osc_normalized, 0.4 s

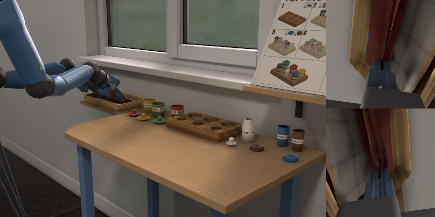R 674 -30 46, 73 1 -68, 68 1 73, 2. L 673 158 46, 74 1 -67, -67 -1 -74, 2. Base. Camera -375 -1456 447, 65 71 -25, 73 -68 -1

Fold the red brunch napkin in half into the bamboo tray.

[-0.103, -0.001, -0.078, -0.001, 0.042, 0.001, 0.93, -0.105, -0.001, -0.078, -0.001, 0.050, -0.001, 0.93, 0.000, 0.000, 0.000]
